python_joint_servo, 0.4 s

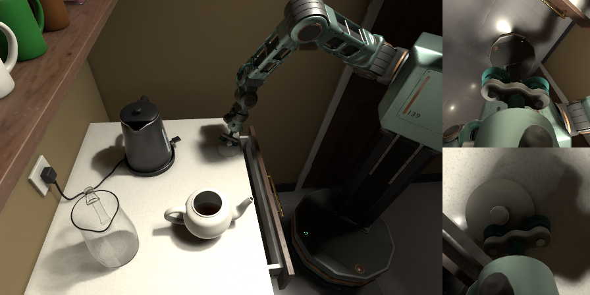R joints 124 23 -44 111 -36 7 125, 440 -552 930, 38 -6 -92, 27 -95 17, 0. L joints 167 -6 60 78 60 -82 152, 379 -49 1410, 3 -8 -100, -46 -89 6, 40. Torso joints 737. Camera 1023 -141 1633, -55 -42 -72, -63 77 3
right.servo_j([2.170, 0.401, -0.770, 1.931, -0.631, 0.122, 2.189])
right.gripper.move(0.000)
left.servo_j([2.914, -0.103, 1.044, 1.362, 1.052, -1.423, 2.653])
left.gripper.move(0.040)
torso.move(0.737)

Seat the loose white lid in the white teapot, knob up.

right.servo_j([2.248, 0.342, -0.807, 1.980, -0.617, 0.093, 2.188])
left.servo_j([2.915, -0.100, 1.046, 1.365, 1.053, -1.422, 2.653])
